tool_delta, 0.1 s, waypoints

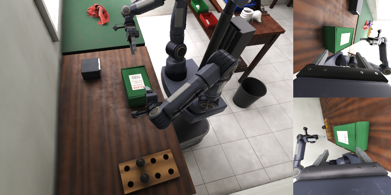R -40 745 831, 18 57 -80, -14 82 56, 90. L 39 746 499, -19 58 79, -13 -82 56, 90. Camera 944, 4 83 56, 100 -5 0

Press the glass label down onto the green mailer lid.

R499500496501499500500 L499498495501500500500
